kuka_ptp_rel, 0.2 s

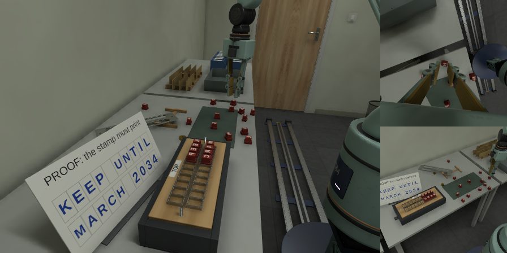R joints 36 31 122 2 28 81, 536 -363 68, 0 2 -100, -88 48 1, 27. Torso joints 37. Base. Camera 511 770 413, 18 -88 -43, -98 -22 3

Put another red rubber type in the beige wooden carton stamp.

PTP_REL {A1 0.02, A2 0.25, A3 0.03, A4 -0.01, A5 -0.25, A6 -0.01}
